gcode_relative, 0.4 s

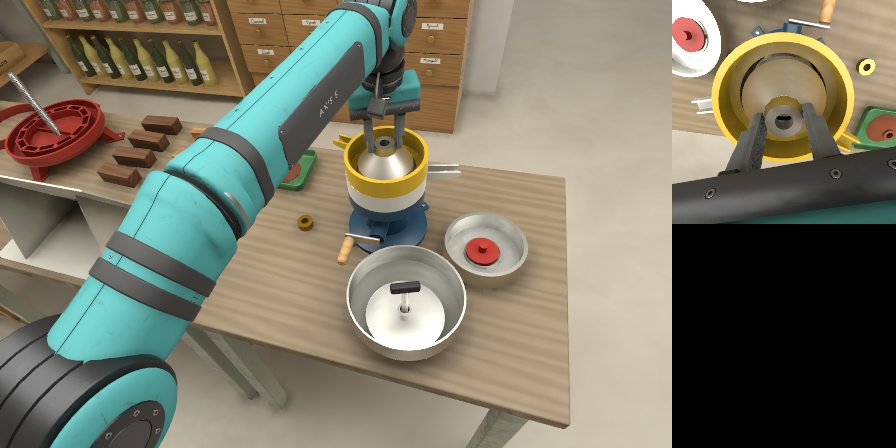R 834 -269 237, 0 0 -100, -26 97 0, 38. Camera 274 -343 721, 60 20 -78, 18 -98 -12

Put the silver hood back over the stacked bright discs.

G91 G1 X-0.1 Y-0.2 Z-29.4 A0.0 B0.0 C0.0 S28.4
